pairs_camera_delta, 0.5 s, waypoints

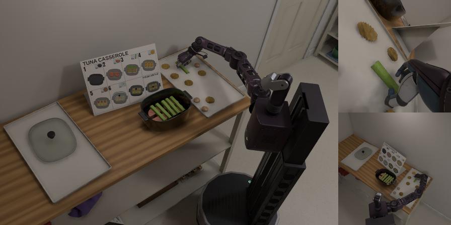R 79 -288 2133, -24 50 83, -81 37 -45, 19, tips 14 17 90, 14 62 91, 6 36 62, -8 34 55, -18 33 50. Base. Camera 1398, 6 -67 -74

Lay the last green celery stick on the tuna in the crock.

position x=-1 y=+8 z=+9 rotation rx=-0.2 ry=+0.7 rz=-0.3 grip=+1 thumb thumb_x=+0 thumb_y=+2 thumb_z=+0 index index_x=+0 index_y=-2 index_z=+0 middle middle_x=+0 middle_y=+0 middle_z=-1 ring ring_x=+0 ring_y=+0 ring_z=-1 little little_x=+0 little_y=+0 little_z=+0 | base forward=+0 left=+0 turn_left=+0.0
